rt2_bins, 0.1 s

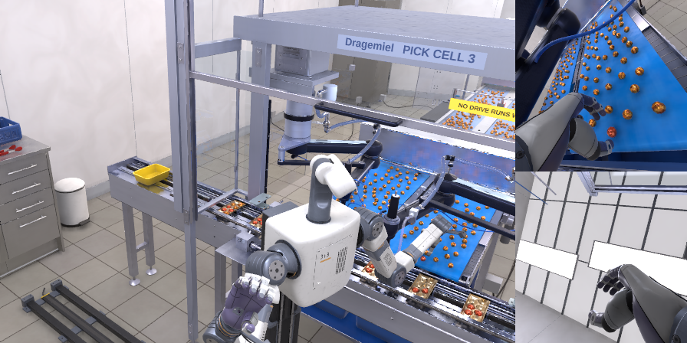R 399 -522 653, 73 -47 49, -10 64 77, 45, tips 15 17 124, 21 77 125, 4 77 126, -12 77 122, -27 79 109. L 34 792 69, -8 -6 -99, 59 -81 0, 45, tips 15 -16 124, 24 -77 125, 6 -77 125, -10 -40 66, -21 -39 60. Base. Camera 898 -938 1242, -71 57 -42, 61 79 4

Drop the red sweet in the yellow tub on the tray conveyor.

0 128 128 128 128 128 128 136 128 128 128 128 128 128 128 128 128 128 128 128 128 128 128 127 127 123 128 128 128 139 128 126 128 128 130 128 128 129 128 128 128 128 128 128 128 128 128 128
